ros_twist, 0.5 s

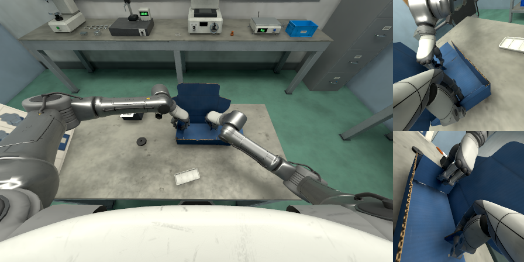R 595 -85 36, 26 -2 -97, 65 75 16, 0, tips 17 33 121, 21 47 121, 7 49 67, -11 47 60. L 560 99 62, 1 22 -98, 1 98 22, 14, tips 16 -33 133, 24 -63 133, 7 -64 132, -11 -45 63. Base. Head 0 56. Camera 124 1 676, 56 0 -83, 0 -100 0

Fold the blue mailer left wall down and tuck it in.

right_twist: {linear: {x: 0.000, y: 0.000, z: 0.000}, angular: {x: 0.00, y: 0.00, z: 0.00}}
right_gripper: {position: 0.000}
right_thumb: {thumb_x: 0.000, thumb_y: 0.000, thumb_z: 0.000}
right_index: {index_x: 0.000, index_y: 0.000, index_z: 0.000}
right_middle: {middle_x: 0.000, middle_y: 0.000, middle_z: 0.000}
right_ring: {ring_x: 0.000, ring_y: 0.000, ring_z: 0.000}
left_twist: {linear: {x: 0.000, y: 0.006, z: -0.023}, angular: {x: -0.40, y: -0.01, z: 0.00}}
left_gripper: {position: 0.000}
left_thumb: {thumb_x: 0.003, thumb_y: -0.012, thumb_z: -0.008}
left_index: {index_x: -0.001, index_y: 0.006, index_z: -0.002}
left_middle: {middle_x: 0.000, middle_y: 0.003, middle_z: -0.002}
left_ring: {ring_x: 0.000, ring_y: -0.002, ring_z: -0.001}
cmd_vel: {linear: {x: 0.000, y: 0.000}, angular: {z: 0.000}}
head: {pan: 0.00, tilt: 0.00}
